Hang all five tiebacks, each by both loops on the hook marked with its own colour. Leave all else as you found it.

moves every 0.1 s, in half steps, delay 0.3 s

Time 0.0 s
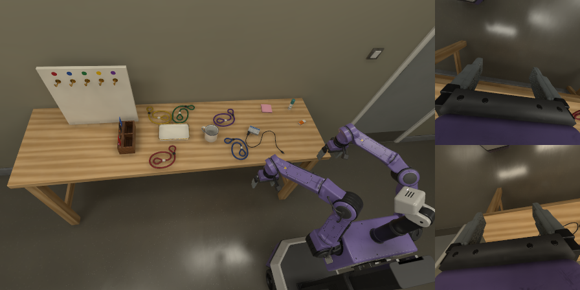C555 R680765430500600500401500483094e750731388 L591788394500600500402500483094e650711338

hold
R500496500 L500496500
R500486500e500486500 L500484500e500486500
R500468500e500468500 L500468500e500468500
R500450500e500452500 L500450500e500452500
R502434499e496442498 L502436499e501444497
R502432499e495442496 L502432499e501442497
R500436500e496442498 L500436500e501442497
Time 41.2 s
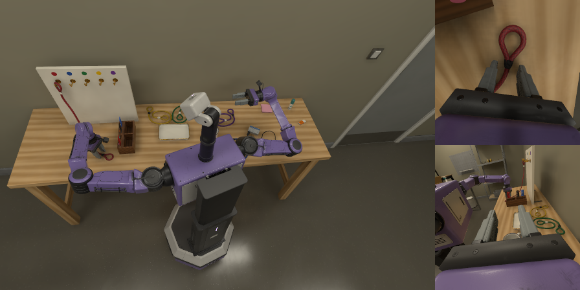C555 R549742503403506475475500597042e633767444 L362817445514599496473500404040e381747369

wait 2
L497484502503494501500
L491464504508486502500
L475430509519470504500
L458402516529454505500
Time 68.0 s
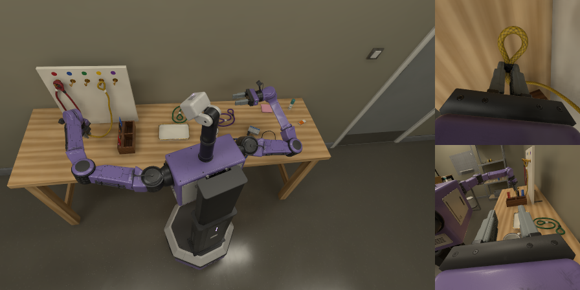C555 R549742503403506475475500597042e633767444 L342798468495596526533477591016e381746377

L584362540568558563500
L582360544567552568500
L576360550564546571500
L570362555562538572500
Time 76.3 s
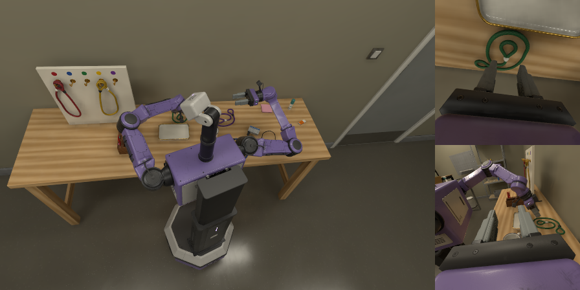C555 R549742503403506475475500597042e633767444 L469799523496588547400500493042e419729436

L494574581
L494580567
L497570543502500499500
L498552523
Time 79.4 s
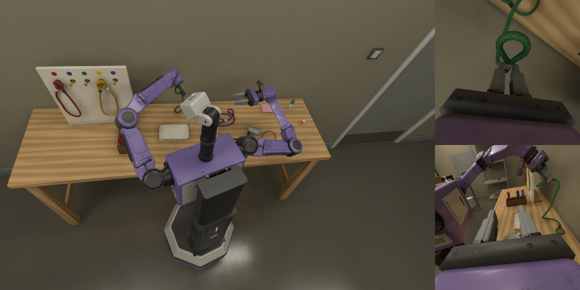C555 R549742503403506475475500597042e633767444 L462747536496576565413529461015e420715430

L471320478529470468500
L469320475531470467500
L466322470530472466500
L461324466532472465500
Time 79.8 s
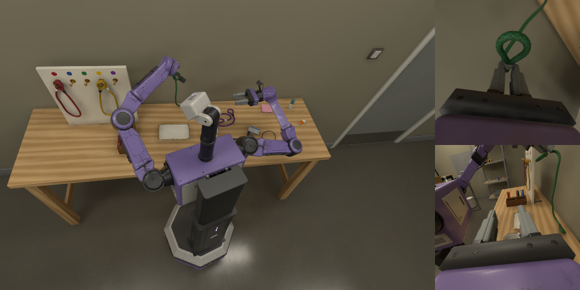C555 R549742503403506475475500597042e633767444 L458719533495566575426548453015e419707423

L452328457531472463500
L445334450531470463500
L437340441530470461500
L430348434528470462500
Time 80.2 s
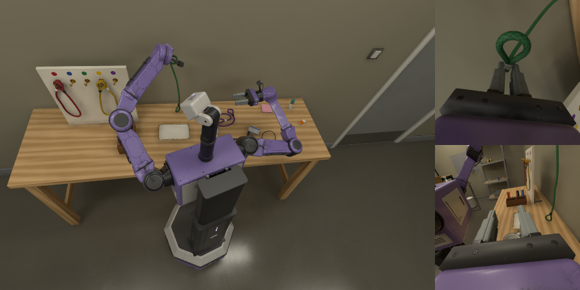C555 R549742503403506475475500597042e633767444 L452688528494552585447571453015e420699416

L419358424526470463500
L409370414523470463500
L400386403522470464500
L393400396520470465500
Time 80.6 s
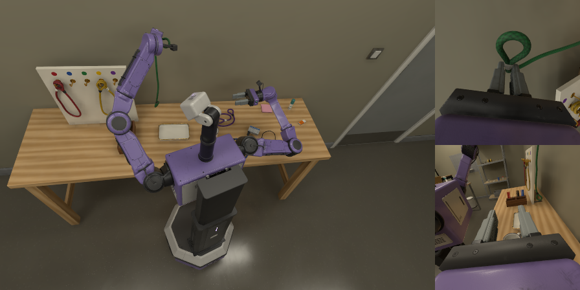C555 R549742503403506475475500597042e633767444 L441663518489540591471586458015e420694409

L385418389518470466500
L379434383515470468500
L374452379512470471500
L371466377511470473500
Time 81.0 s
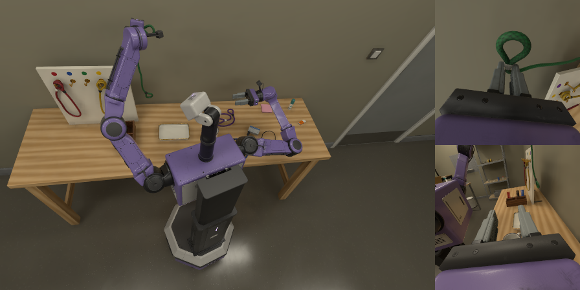C555 R549742503403506475475500597042e633767444 L425646502481533593495594466015e417691399

L369482375509470475500
L370494373508470476500
L370506373505468475500
L371516374506468472500
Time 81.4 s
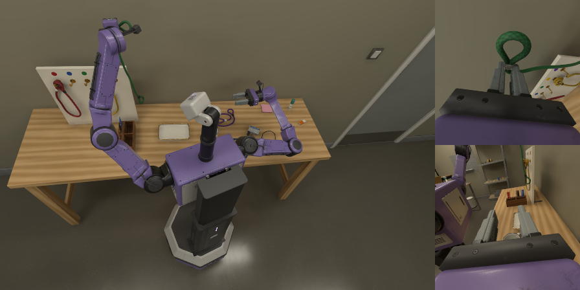C555 R549742503403506475475500597042e633767444 L407640486473530591513595472015e412692390

L372532379505468468500e457540439
L374548382503468462500e456548448
L381572389499468455500e452556460
L389594398496468447500e455558460
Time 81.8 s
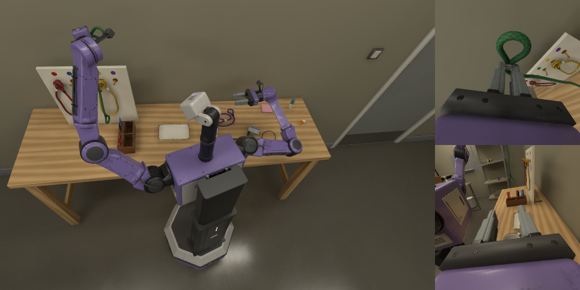C555 R549742503403506475475500597042e633767444 L387641466462531587530593480015e405696378

L409620417492470441500
L428642435487470434500
L453662462480472429500
L473674484476474427500
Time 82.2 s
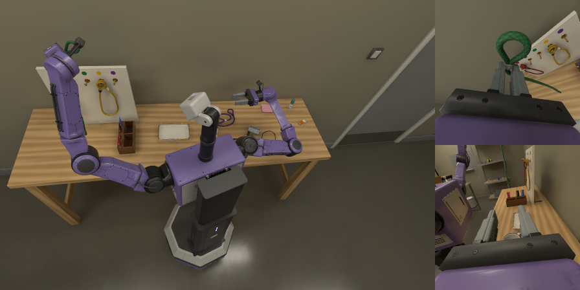C555 R549742503403506475475500597042e633767444 L366654447457543579559580488015e396707368

L487678509474476428500
L495678529474476431500
L496670548475476437500
L496664567477476443500
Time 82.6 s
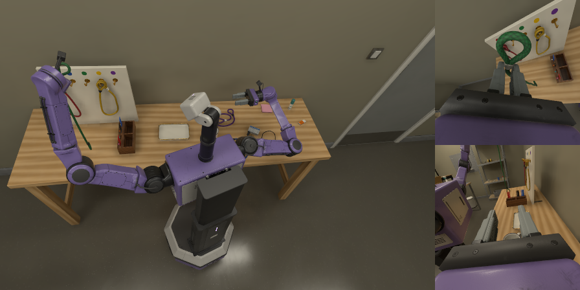C555 R549742503403506475475500597042e633767444 L360677442465563569583555492015e392714364

L491652585480476451500
L488640601482476459500
L484624616488478467500
L482612625492480474500
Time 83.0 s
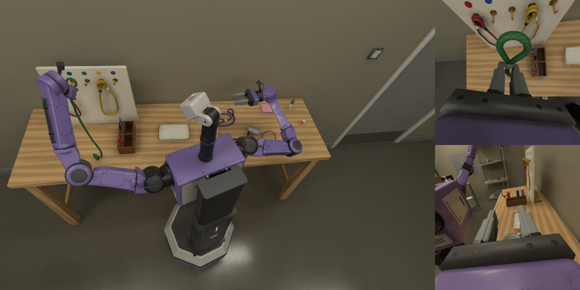C555 R549742503403506475475500597042e633767444 L359707452483582554598520500015e387722367

L481592623497482481500
L481574613498484487500
L485550589500488493500
L490532564
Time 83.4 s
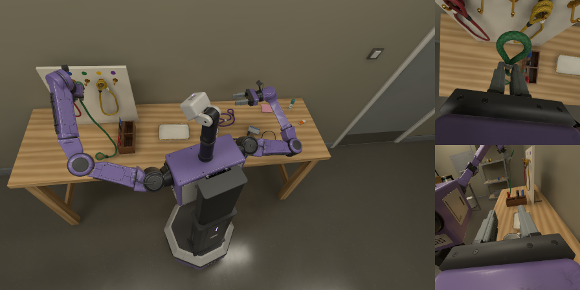C555 R549742503403506475475500597042e633767444 L357724468491588547599505509015e386723375

L495514537502496499500
hold
hold
hold
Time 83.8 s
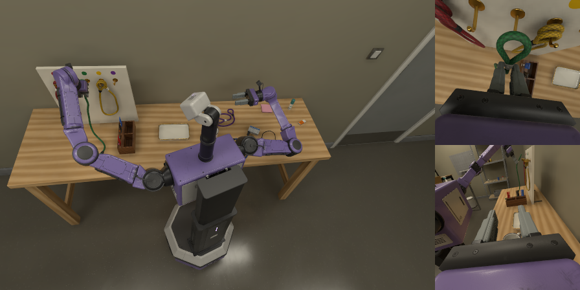C555 R549742503403506475475500597042e633767444 L354733482493589545599500516015e387723389

L500500500
hold
hold
hold
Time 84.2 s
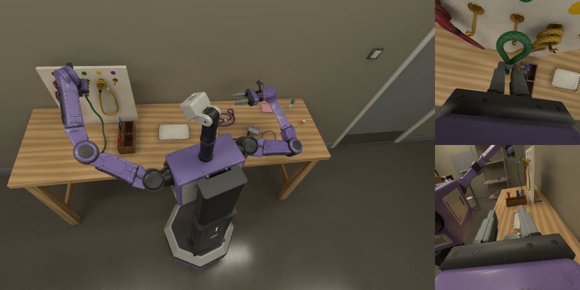C555 R549742503403506475475500597042e633767444 L354733483493589546599500516015e387723389

hold
hold
hold
hold
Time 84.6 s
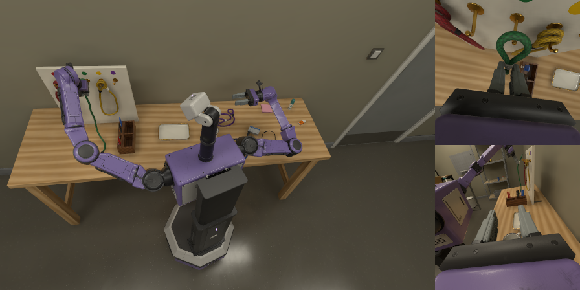C555 R549742503403506475475500597042e633767444 L354733483493589546599500516015e387723389

hold
hold
hold
L499504503
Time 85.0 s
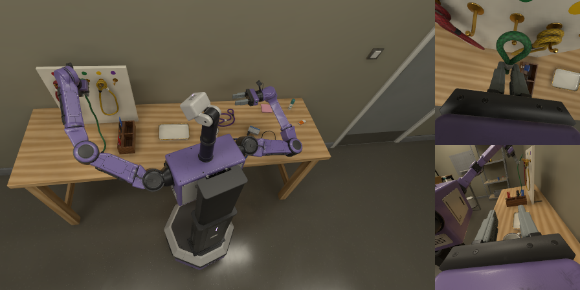C555 R549742503403506475475500597042e633767444 L354733483493589546599500516015e387723389

L500510507
L500520514
L499528520
L498532523
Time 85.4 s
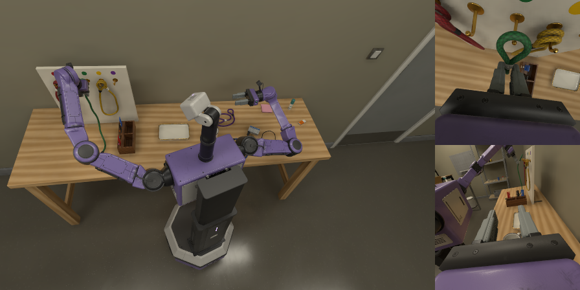C555 R549742503403506475475500597042e633767444 L354733483493588546599500516015e387723389

L498534526
L498534526
L498532526
L498528523
